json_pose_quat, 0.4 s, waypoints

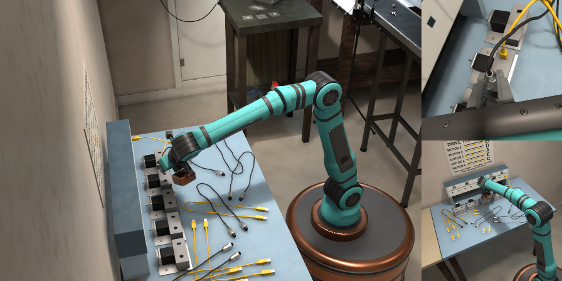R 844 -49 112, 28 -56 -78, -91 -41 -4, 16. Base. Camera 1071 1380 1283, -22 -77 -59, -95 31 -4
{"arm": {"position": [0.844, -0.049, 0.112], "rotation": [0.165, 0.788, -0.519, 0.287], "gripper": 0.016}, "base": [0.000, 0.000, 0.000]}

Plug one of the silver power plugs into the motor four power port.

{"arm": {"position": [0.845, -0.049, 0.089], "rotation": [0.173, 0.791, -0.514, 0.282], "gripper": 0.000}, "base": [0.001, 0.001, 0.000]}
